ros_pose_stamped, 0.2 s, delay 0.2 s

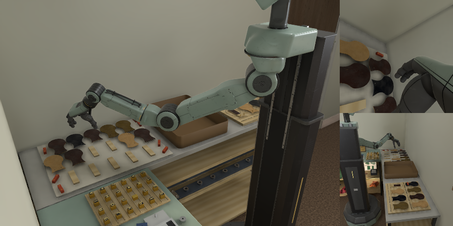R 608 -629 161, -25 -30 -92, 71 -70 4, 99, tips 19 -3 149, 31 115 150, 8 115 150, -13 49 80. Base. Camera 914 703 879, -46 -76 -45, -85 53 -2
pose: {position: {x: 0.6078, y: -0.6295, z: 0.1609}, orientation: {x: 0.906, y: 0.375, z: -0.175, w: 0.092}}
gripper: {position: 0.0992}
thumb: {thumb_x: 0.0191, thumb_y: -0.0030, thumb_z: 0.1486}
index: {index_x: 0.0307, index_y: 0.1154, index_z: 0.1499}
middle: {middle_x: 0.0081, middle_y: 0.1150, middle_z: 0.1498}
ring: {ring_x: -0.0134, ring_y: 0.0488, ring_z: 0.0795}
base: {forward: 0.0000, left: 0.0000, turn_left: 0.000}

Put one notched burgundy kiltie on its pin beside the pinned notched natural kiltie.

pose: {position: {x: 0.6073, y: -0.6294, z: 0.1614}, orientation: {x: 0.906, y: 0.375, z: -0.175, w: 0.092}}
thumb: {thumb_x: 0.0192, thumb_y: -0.0036, thumb_z: 0.1486}
index: {index_x: 0.0303, index_y: 0.1159, index_z: 0.1499}
ring: {ring_x: -0.0134, ring_y: 0.0488, ring_z: 0.0796}
base: {forward: 0.0563, left: -0.0001, turn_left: -0.002}
